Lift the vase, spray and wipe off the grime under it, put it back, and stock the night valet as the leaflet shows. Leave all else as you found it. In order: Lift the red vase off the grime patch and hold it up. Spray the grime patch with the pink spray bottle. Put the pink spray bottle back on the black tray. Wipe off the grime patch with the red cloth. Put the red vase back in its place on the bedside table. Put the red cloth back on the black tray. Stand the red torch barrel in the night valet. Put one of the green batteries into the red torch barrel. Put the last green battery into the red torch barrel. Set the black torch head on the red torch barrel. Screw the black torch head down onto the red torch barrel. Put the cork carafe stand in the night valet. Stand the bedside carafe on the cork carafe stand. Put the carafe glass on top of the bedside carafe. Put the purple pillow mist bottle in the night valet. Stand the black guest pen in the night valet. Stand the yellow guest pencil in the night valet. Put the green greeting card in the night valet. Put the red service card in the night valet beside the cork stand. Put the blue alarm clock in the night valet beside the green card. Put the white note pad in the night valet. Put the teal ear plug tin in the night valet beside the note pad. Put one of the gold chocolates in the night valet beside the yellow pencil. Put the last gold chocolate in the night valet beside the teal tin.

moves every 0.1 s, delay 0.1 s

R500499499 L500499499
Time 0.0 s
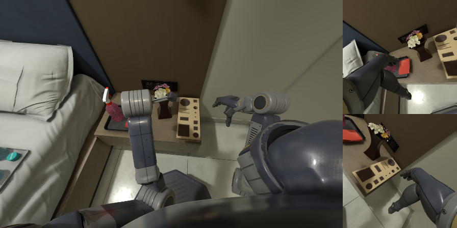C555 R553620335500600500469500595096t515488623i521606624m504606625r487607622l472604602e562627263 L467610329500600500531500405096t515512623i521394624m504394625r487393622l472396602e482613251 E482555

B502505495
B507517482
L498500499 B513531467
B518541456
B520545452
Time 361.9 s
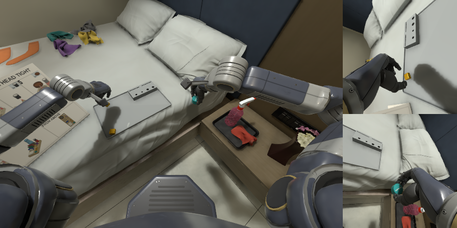C554 R523597342500600501482499598028t515524624i524568626m506568625r490542556l478542551e602556296 L407619361468594514461501408023t515480625i515427625m506457574r490460566l479461560e370572264 E500554

R538474474e526495459 L485517516502507505500
R537474474500499500500e525498455 L494507506
R538474473500499500500e521500453 L499501501501501501500
R535476475499499500500e516502456 Le501500502
R521485485499499500500
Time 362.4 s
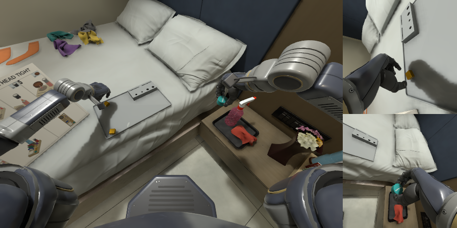C554 R544583328500600501481499598028t515524624i524568626m506568625r490542556l478542551e617553272 L401626367464591519453500412023t515480625i515427625m506457574r490460566l479461560e371574266 E500554

R507495495
hold
hold
hold
L499506499500499500500
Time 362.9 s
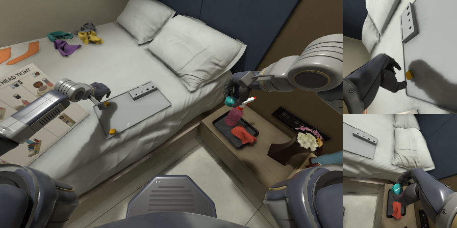C554 R547580326500600500480500598028t515524624i524568626m506568625r490542556l478542551e619554265 L401626367464591519453500412023t515480625i515427625m506457574r490460566l479461560e371574266 E500554

L498513499
L499515499
L500513499
L500509499
L500504500
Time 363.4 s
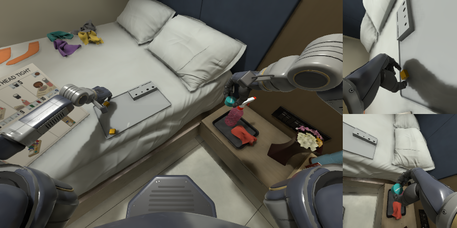C554 R547580326500600500480500598028t515524624i524568626m506568625r490542556l478542551e619554265 L400632367464591519454500411023t515480625i515427625m506457574r490460566l479461560e372578265 E500554

L500501500
hold
Lt500495500i500504500
Lt500494500
Lt500494500i500504500
Ri498490497r500501499 Lt500495500i500505500
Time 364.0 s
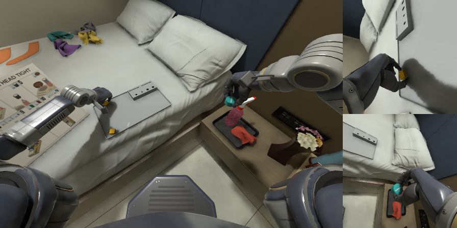C554 R547580326500600500480500598028t515524624i524568626m506568625r490542556l478542551e619554265 L400633367464591519454500411018t515476625i515429625m506457574r490460566l479461560e372578265 E500554

Lt500495500
Lt500495500i500505500
Lt500500499i500501500
Rm501494498 Lt500496499i500505499m500500499r500500499l500500499
Lt500491497i501510497m500500497r500500497l500500497
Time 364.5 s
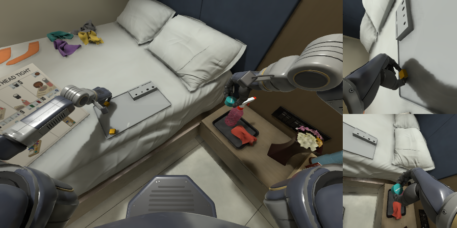C554 R547580326500600500480500598028t515524624i524568626m506567625r490543556l478542551e619554265 L400633367464591519454500411012t515471625i515433626m506457574r490460566l479461560e372578265 E500554

Lt501487496i502513496l501500497
Lm500500497r500500497
Lt501487497m500500497r500500497l501499497
Lm500500497
Lm500500497r500500497
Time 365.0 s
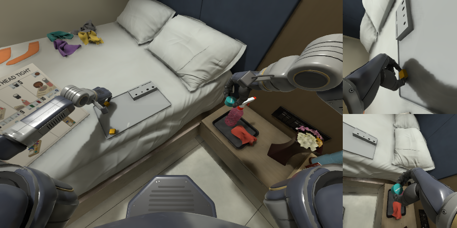C554 R547580326500600500480500598028t515524624i524568626m507568625r490543556l478542551e619554265 L400633367464591519454500411010t515470624i516434625m506456570r490460562l479461556e372578265 E500554

Lm500500497r500499497l500500498
L500498499
L500490499m500500497r500499497l500500498
L501480498e496487501
L509471490m500500497r500499498l500499498e494483497
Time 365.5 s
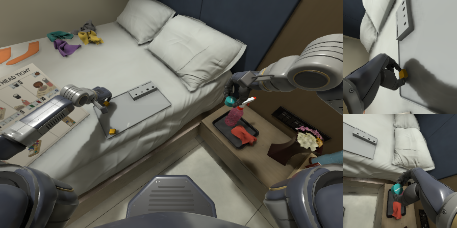C554 R547580326500600500480500598028t515524624i524568626m507568625r490543556l478542551e619554265 L400632367464591519454500411010t515470624i516434625m506456566r490459558l479460553e372578265 E500554

L517466481500501500500e494484493
L523466476500502500500e494485491
L525468473500503500500t502488497m500499499r499499499l500499499e495485492
L526470472500503500500e496486493
L526470472499502500500e497484497
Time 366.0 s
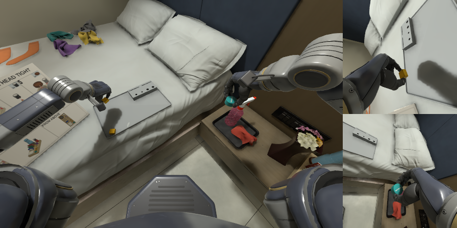C554 R547580326500600500480500598028t515524624i524568626m507568625r490543556l478542551e619554265 L410614357464591520451500413010t515470624i516434625m506456563r490458556l478459551e369569262 E500554

L527470472499503499500e497483497
L526470472500503500500
L526469472500502500500
L527469472499502500500
L526470472499503500500
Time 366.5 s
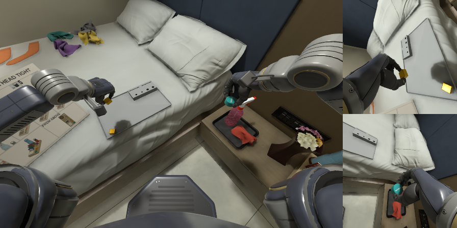C554 R547580326500600500480500598028t515524624i524568626m507568625r490543556l478542551e619554265 L424598342465591522447501415010t516470624i516434625m506455563r490457556l478458550e368560260 E500554

L526470473500503500500e502477508
L527469473500503500500e503472510
L525471474
L515483484499501499500
L505495495
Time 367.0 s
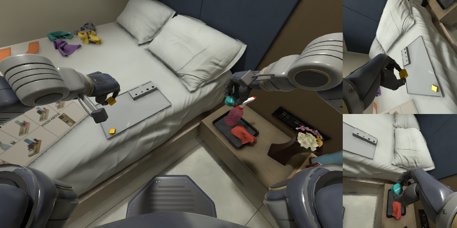C554 R547580326500600500480500598028t515524624i524568626m507568625r490543556l478542551e619554265 L439581327466591524443500418010t516470624i516434625m506455563r490457556l478458550e369546265 E500554

hold
hold
hold
hold
hold
L499499500
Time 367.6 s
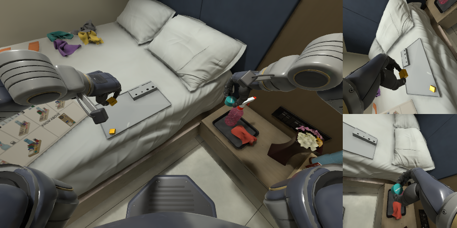C554 R547580326500600500480500598028t515524624i524568626m507568625r490543556l478542551e619554265 L440580326467592523443500418010t516470624i516434625m506455563r490457556l478458550e369546265 E500554

hold
hold
hold
B500499498
B501498493
B503495485
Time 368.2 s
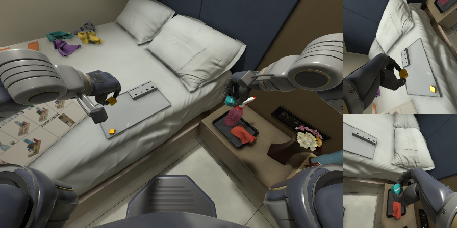C554 R547580326500600500480500598028t515524624i524568626m507568625r490543556l478542551e619554265 L440580326467592523443500418010t516470624i516434625m506455563r490457556l478458550e369546265 E500554

B505493476
B506490468
B507488461
B508486454
B509484448
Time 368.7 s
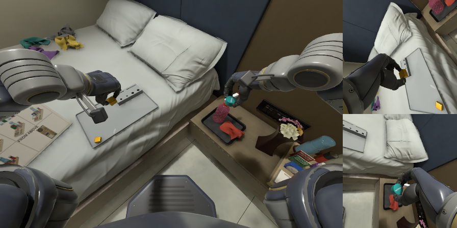C554 R547580326500600500480500598028t515524624i524568626m507568625r490543556l478542551e617554267 L440580326467592523443500418010t516470624i516434625m506455563r490457556l478458550e368546263 E500554

B509482442
B510481437
Rt503516497i499491498m499493498 B511479432
B512478428
B513477424
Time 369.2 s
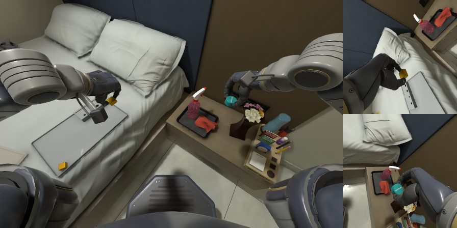C554 R547580326500600500480500598028t515524625i524568626m506567625r490543556l478542551e617554268 L440580326467592523443500418010t516470624i516434625m506455563r490457556l478458550e367546261 E500554

B513476422
B513475420
B513475420
B513475420
B513476420
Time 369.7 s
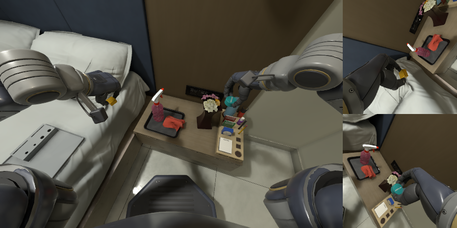C554 R547580326500600500480500598028t516524625i524568626m506567625r490543556l478542551e616554268 L440580326467592523443500418010t516470624i516434625m506455563r490457556l478458550e367546260 E500554

B513476422
B512477425
Rt501516496m500494498 B512478428
B511479431
B511480436
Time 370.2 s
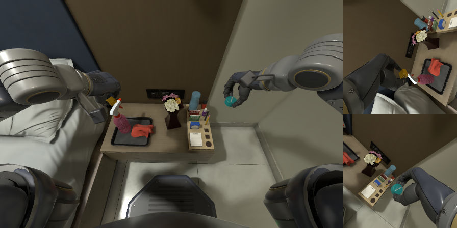C554 R547580326500600500480500598028t515524625i524568626m506567625r490543556l478542551e616554267 L440580326467592523443500418010t516470624i516434625m506455563r490457556l478458550e367546261 E500554

B510482442
B509484448
B508486454
B507488461
B505491468
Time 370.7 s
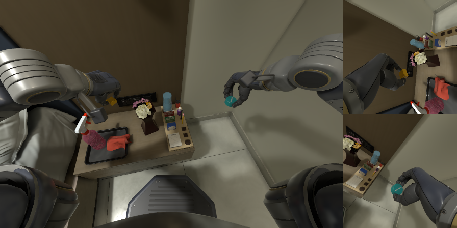C554 R547580326500600500480500598028t515524625i524568626m506567625r490543556l478542551e617554266 L440580326467592523443500418010t516470624i516434625m506455563r490457556l478458550e368546263 E500554

B504493476
B503495484
Lt500488496r500499500 B501498492
hold
Rt500516496
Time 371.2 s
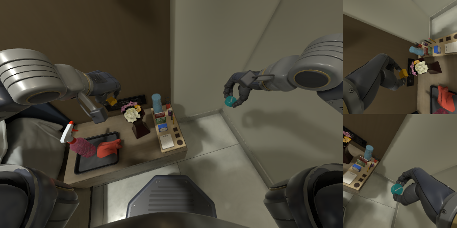C554 R547580326500600500480500598028t515524625i524568626m506567625r490543556l478542551e618554265 L440580326467592523443500418010t516470624i516434625m506455563r490457556l478458550e369546265 E500554

hold
hold
R499503499
R491519499500499499500
R482536500501499498500
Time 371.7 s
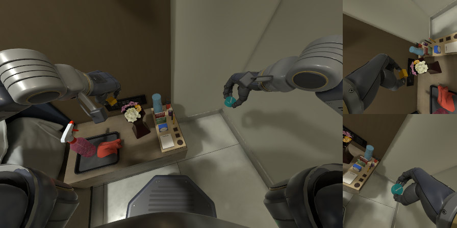C554 R547582326500600500480500598028t514524625i524568626m506568626r490543556l478542551e619554265 L440580326467592523443500418010t515470624i516434625m506455563r490457556l478458550e369546265 E500554

R478544500501499498500
R478545499501499498500e491514521
R479544499501499498500e491515521
R479544499501499498500e488518523
R479544500501499498500
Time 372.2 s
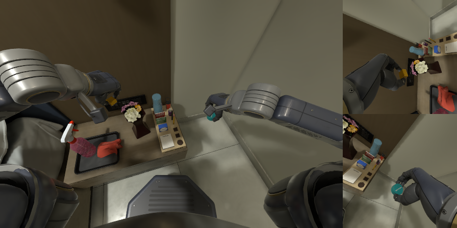C554 R535606326504600501478500598028t514524625i524568626m506568626r490543556l478542551e615562275 L440580326467592523443500418010t515470624i516434625m506455563r490457556l478458550e369546265 E500554

R479544500501498498500
R479544500501499498500
R479544500501499498500e480526519
R479544500501499498500e479525517
R479544500501499498500e478527514
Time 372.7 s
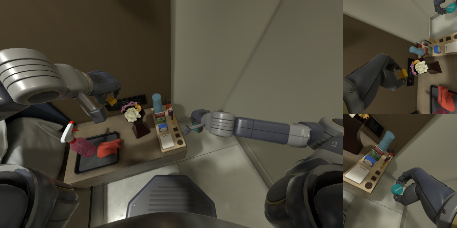C554 R523632326508600502475500597028t514524625i524568626m506568626r490543556l478542551e605576287 L440580326467592523443500418010t515470624i516434625m506455563r490457556l478458550e369546265 E500554

R478544500501498498500e476527512
R479544500501498498500t503516496e476526510
R479545499501499498500e475527507
R480544499501499499500e475525505
R484541500501499499500e479521502
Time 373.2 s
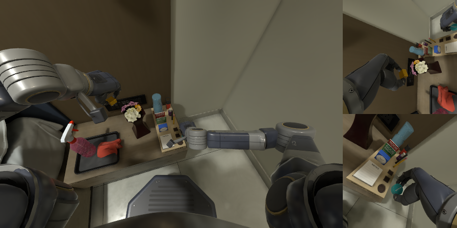C554 R511657326512599503473500596028t515524625i524568626m506568626r490543556l478542551e592591294 L440580326467592523443500418010t515470624i516434625m506455563r490457556l478458550e369546265 E500554

R489536500e484517499 Lt502488497i501512497
R495523499
R499509500
R501501500500500500500
hold
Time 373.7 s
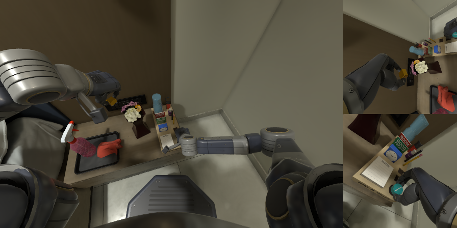C554 R507671327513599504472500596028t515524625i524568626m506568626r490543556l478542551e585599294 L440580326467592523443500418010t516470624i515434625m506455563r490457556l478458550e369546265 E500554

hold
R500499500
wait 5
R500500500
hold
R499500499
hold
hold
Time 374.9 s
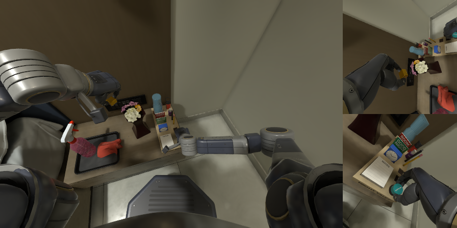C554 R507671327513599504472500596028t515524625i524568626m506568626r490543556l478542551e584599294 L440580326467592523443500418010t516470624i515434625m506455563r490457556l478458550e369546265 E500554

R500502499 Lt500488497
R500504498t501516496i499490497
R500504498
R500503499
R498502500
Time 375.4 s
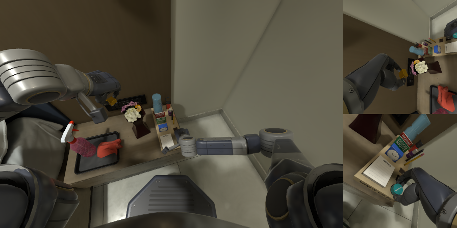C554 R507672326513599504472500596028t514524625i524568625m506568625r490543556l478542551e584600293 L440580326467592523443500418010t515470624i515434625m506455563r490457556l478458550e369546265 E500554

R497501499
R499501499500500503500
R501501500499500506500
R503502500498500509500
R504503500497500510500
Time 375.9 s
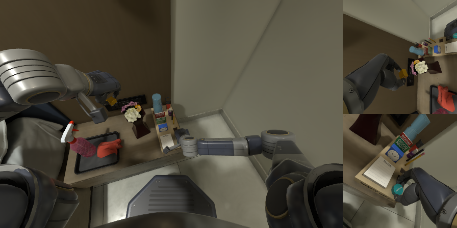C554 R506673326507600503472500596028t513524625i524567625m506568625r490543556l478542551e585600292 L440580326467592523443500418010t515470624i515434625m506455563r490457556l478458550e369546265 E500554

R503502500498500506500
hold
Rt504516496
hold
hold
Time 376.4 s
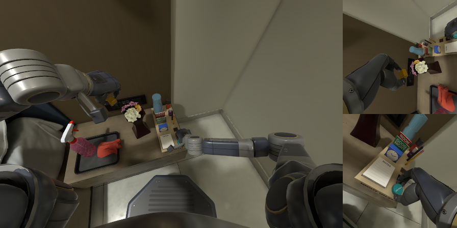C554 R507674326500600500472500596028t514524625i524567625m506568625r490543556l478542551e589599289 L440580326467592523443500418010t515470624i515434625m506455563r490457556l478458550e369546265 E500554

hold
R500501500t502512498i499493499m500495499
Rt501504500i499498500m500498500
Rt500499500i500501500m500501500
R501501499t500498500i500502500m500502500
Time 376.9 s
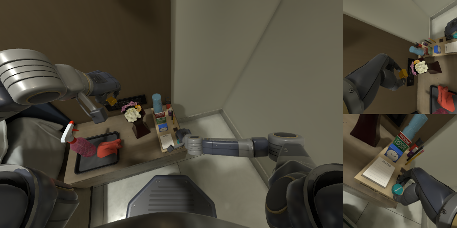C554 R507674327500600500472500596029t514524625i524568626m506568626r490543556l478542551e589599289 L440580326467592523443500418010t515470624i515434625m506455563r490457556l478458550e369546265 E500554

Rt500497500i500503500m500503500
Rt500495500i500504500m500504500
Rt500491500i500507500m500509500r500498504l500499502
Rt501491499m500509499r500499504l501498505
Rt501495499m500508499r500498507l500499504
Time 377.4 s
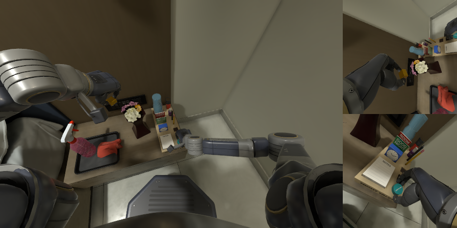C554 R507674326500600500472500596042t514517625i524574626m506574625r490542558l478541552e589599289 L440580326467592523443500418010t515470624i515434625m506455563r490457556l478458550e369546265 E500554

Rt501500500i499503500
R501497500t500502500m500499500r500500504l500500502 L502502500
R503479500m500497501r500500502e506488506 L513517504500504501500
R506458500r500500502e512478508 L524533508501508502500
R512451499500501500500i500499499r500500502l500500502e517474504 L529540509501509503500
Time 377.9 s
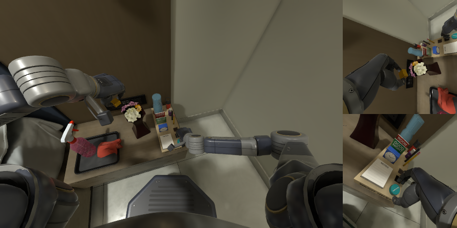C554 R508668327500600500472500596047t515516624i523578626m506578625r490541564l478540557e591597290 L444585328467591524439499420010t515470624i515434625m506455563r490457556l478458550e370547268 E500554

R519452499500502500500i500499500e521473499 L530540509501509502500
R522453499500503500500r500500501e522471496 L530540509501510502500
R522453499l501500501e521470494 L529540509501510502500
R522453499500502500500e520468492 L529540509501509502500
R522454499499502500500l501499501e519468490 L529540509501509502500
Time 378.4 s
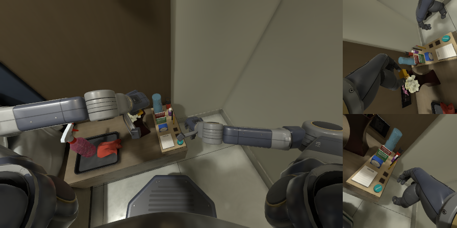C554 R519641326500600501476499597046t515516624i523577626m506577626r490540566l478540559e602582289 L460608333468590531426497433010t515470624i515434625m506455563r490457556l478458550e378555286 E500554

R522454499499502500500e518468487 L529540510501509502500
R521453499500502500500e517467485 L529540510501509502500
R521453499500503500500e516467483 L528540509501510502500
R522454499e514468479 L528540509501510502500
R521454499500502500500e513469478 L528540510501509502500
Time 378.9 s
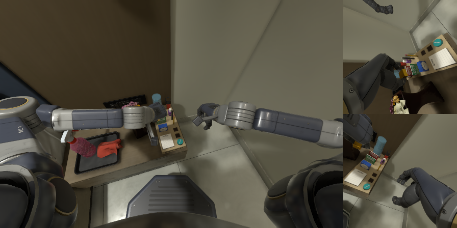C554 R531615326500600500480500598046t515516624i523577626m506577626r490540566l479539560e612564280 L476631339470588538416494447010t515470624i515434625m506455563r490457556l478458550e390569299 E500554

R521453499500502500500 L528540510500509502500
R522453499500502500500 L528540510500509502500
R522453499500502500500 L528539510501509502500
R521454499499502500500e505481478 L528539510501509502500
R519457499499502500500e503483482 L527539510501509502500
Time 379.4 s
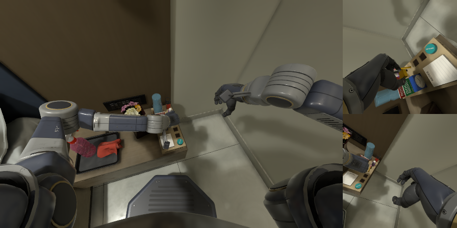C554 R543589326500600501484499599046t515516624i523577626m506577626r490540566l479539560e618549266 L492654345472586543408490462010t515470624i515434625m506455563r490457556l478458550e406581307 E500554

R511473499e501491491 L521538508501507501500
R503491499e500497498 L514535506501505500500t499489497
L507522503
L502508501500501499500
hold
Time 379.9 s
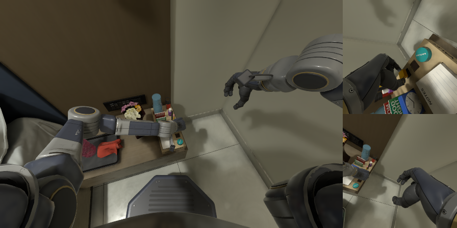C554 R547580326500600500486500599046t515516624i523577626m506577626r490540566l479539560e619545261 L501671348475585547405488471010t514470624i515434625m506455563r490457556l478458550e418590308 E500554

R499500499
Lt502489497
hold
hold
hold
hold
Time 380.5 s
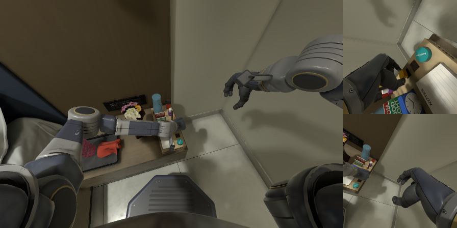C554 R547580326500600500486500599046t515516624i523577626m506577626r490540566l479539560e619545261 L501671349476585547405488472010t514470624i515434625m506455563r490457556l478458550e418590308 E500554

L499500499
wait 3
L499502499
L498505499
L498505499
L499503499
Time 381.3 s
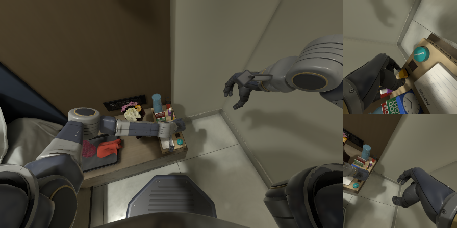C554 R547580326500600500486500599046t515516624i523577626m506577626r490540566l479539560e619545261 L500673348476585546405488472010t514470624i515434625m506455563r490457556l478458550e418591308 E500554

L502502499500499500500
L504501498
L502501498498500497500
L499501499496500493500
L496501501495500490500
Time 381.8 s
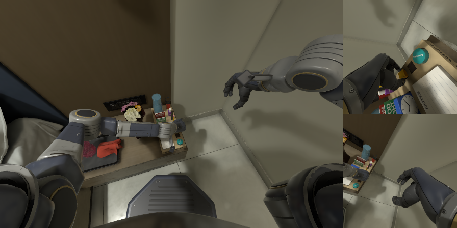C554 R547580326500600500486500599046t515516624i523577626m506577626r490540566l479539560e619545261 L501674348478587545405491471010t514470624i515434625m506455563r490457556l478458550e418592307 E500554

L495502501495500489500
L497501500497500493500
L498501500
hold
hold
L500499500500500500500
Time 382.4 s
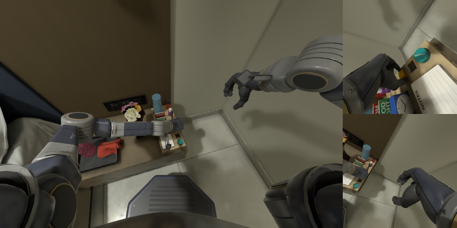C554 R547580326500600500486500599046t515516624i523577626m506577626r490540566l479539560e619545261 L500675348489591539404501471010t514470624i515434625m506455563r490457556l478458550e413593305 E500554

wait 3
L499500499t501493498i501508498
Lt500499500i500501500
L499501500t500501500i500499500
Lt500503500i500498500
Lt500504500i500497500
